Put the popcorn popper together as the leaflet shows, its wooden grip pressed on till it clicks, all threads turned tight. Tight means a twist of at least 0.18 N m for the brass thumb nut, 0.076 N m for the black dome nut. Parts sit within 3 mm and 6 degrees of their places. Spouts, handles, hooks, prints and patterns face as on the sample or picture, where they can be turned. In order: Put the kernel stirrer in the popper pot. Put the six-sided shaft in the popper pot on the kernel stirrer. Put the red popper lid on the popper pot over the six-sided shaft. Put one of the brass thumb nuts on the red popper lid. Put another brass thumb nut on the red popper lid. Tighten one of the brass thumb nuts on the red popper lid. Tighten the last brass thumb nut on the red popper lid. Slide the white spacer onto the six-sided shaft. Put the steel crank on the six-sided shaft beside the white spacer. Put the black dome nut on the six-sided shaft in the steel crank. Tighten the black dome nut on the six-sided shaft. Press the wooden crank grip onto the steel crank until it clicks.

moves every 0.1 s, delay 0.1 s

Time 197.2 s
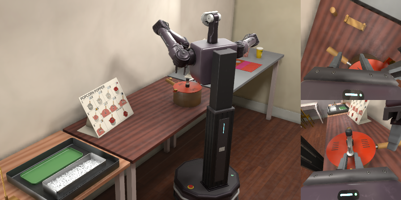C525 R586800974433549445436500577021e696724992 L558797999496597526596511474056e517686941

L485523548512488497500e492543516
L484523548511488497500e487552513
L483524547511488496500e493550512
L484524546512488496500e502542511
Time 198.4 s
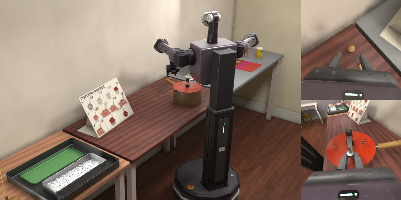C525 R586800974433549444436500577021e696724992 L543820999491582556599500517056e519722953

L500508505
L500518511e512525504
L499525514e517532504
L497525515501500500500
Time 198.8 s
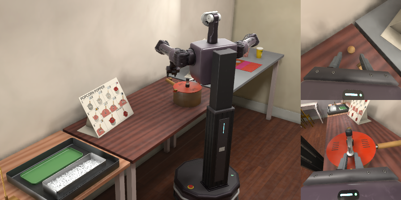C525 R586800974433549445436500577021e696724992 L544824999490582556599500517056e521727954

L498520513
L498514509e518525502
L498507504
hold
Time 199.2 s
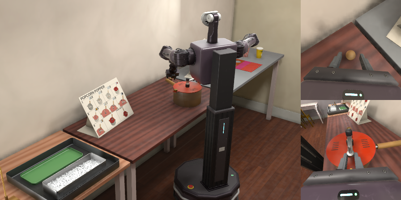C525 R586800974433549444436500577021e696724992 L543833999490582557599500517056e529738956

hold
L500498498500500500460
L500498498500500500460
L500499498500500500460
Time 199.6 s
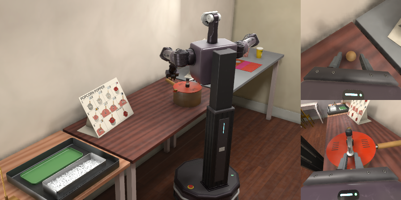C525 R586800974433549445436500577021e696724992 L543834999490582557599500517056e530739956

hold
L500499498500500500460
L500499498500500500490
L500499498500500500490
L500499498501500500490
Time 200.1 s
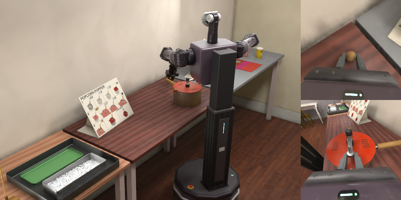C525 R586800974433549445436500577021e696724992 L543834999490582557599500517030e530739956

hold
L499499498
hold
hold
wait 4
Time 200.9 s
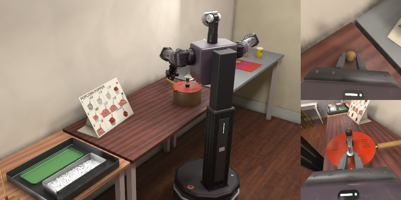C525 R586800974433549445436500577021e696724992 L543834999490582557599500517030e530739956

hold
L499499497
hold
L499499498
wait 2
L500488497499501500500
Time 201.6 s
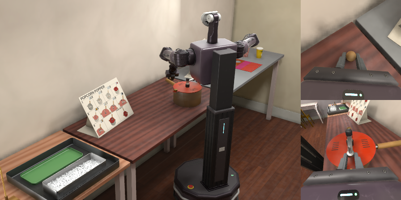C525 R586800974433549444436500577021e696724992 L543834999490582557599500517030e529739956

L501477494499502500500
L505471485498506500500
L510470474497511500500
L513472466496514500500
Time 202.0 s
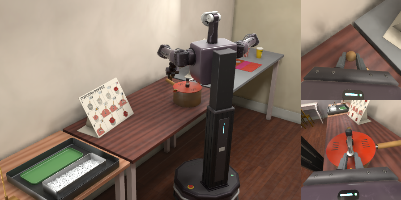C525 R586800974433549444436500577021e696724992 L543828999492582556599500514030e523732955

L515477461496517500500
L517479460496518500500
L517479459496518500500
L517478459497518500500
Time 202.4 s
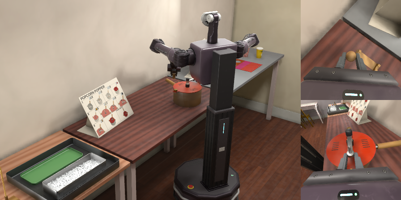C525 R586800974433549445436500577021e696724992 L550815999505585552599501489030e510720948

L517478459497519500500
L517479459498519500500e485478483
L517479459498519499500
L517478459499519499500
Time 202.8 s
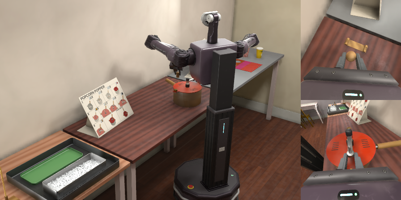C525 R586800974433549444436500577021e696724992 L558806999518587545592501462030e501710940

L516478459499518498500
L516479460500518498500
L517479460500519498500
L517478459501519498500
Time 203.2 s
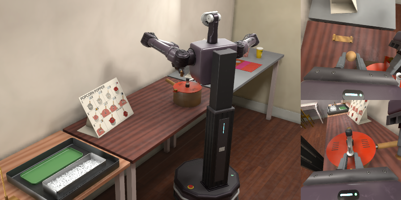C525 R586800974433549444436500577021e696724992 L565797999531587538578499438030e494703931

L516478459501518497500e490489479
L516478460502517497500
L516478460503518497500
L515479462503517497500
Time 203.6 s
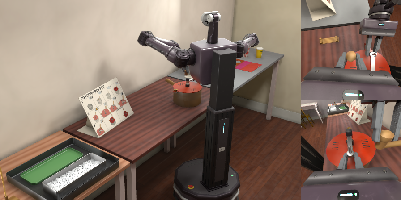C525 R586800974433549445436500577021e696724992 L572787987544585529558498419030e489699921

L513482467502514497500
L510487475501511497500
L507490483501507498500
L504495491501504499500
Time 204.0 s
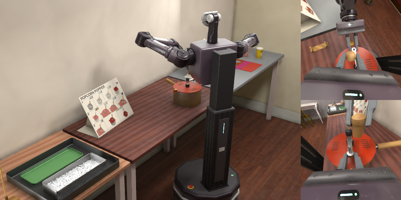C525 R586800974433549445436500577021e696724992 L578780973553582522539499408030e485698913

hold
hold
hold
hold
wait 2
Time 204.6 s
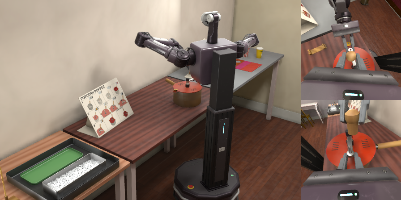C525 R586800974433549444436500577021e696724992 L579778971554581520536499407030e485698911

L501499499
hold
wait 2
L508500502e506496510
L517502505e511495520
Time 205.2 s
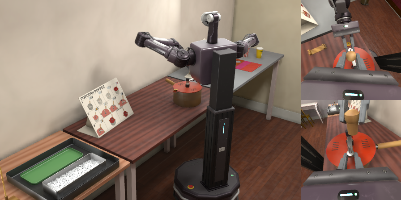C525 R586800974433549444436500577021e696724992 L579778971554581520536499407030e485697912

L520505507
L518508507
L510509503
L503509500
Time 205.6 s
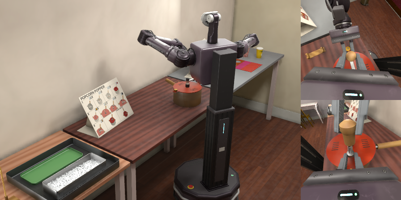C525 R586800974433549444436500577021e696724992 L587781974554582520536499407030e490696921

hold
L499501498
hold
hold
